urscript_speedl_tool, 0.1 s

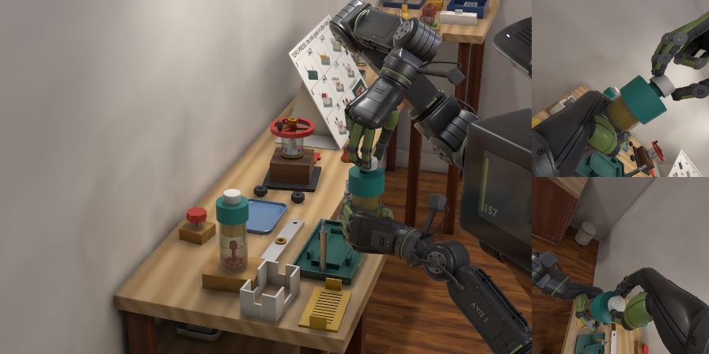R 179 646 1445, -10 99 9, -69 -1 -72, 26, tips 15 25 124, 24 63 126, 6 68 125, -10 43 56, -22 41 51. L 164 759 1489, -19 -4 98, 98 4 19, 9, tips 16 -26 122, 22 -56 124, 5 -43 118, -12 -49 120, -27 -63 108. Base. Camera 978, 0 43 90, 100 1 0

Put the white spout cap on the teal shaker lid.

speedl(in_tool([0.005, 0.002, 0.020, 0.03, -0.07, -0.01]), a=5) # right
rq_move(226) # right
set_thumb([0.000, 0.000, 0.000]) # right
set_index([0.000, 0.000, 0.000]) # right
set_middle([0.000, 0.000, 0.000]) # right
set_ring([0.000, 0.000, 0.000]) # right
set_little([0.000, 0.000, 0.000]) # right
speedl(in_tool([0.000, 0.000, 0.000, 0.00, 0.00, 0.00]), a=5) # left
rq_move(255) # left
set_thumb([0.000, 0.000, 0.000]) # left
set_index([0.000, 0.000, 0.000]) # left
set_middle([0.000, 0.000, 0.000]) # left
set_ring([0.000, 0.000, 0.000]) # left
set_little([0.000, 0.000, 0.000]) # left
set_base([0.000, 0.000, 0.00])
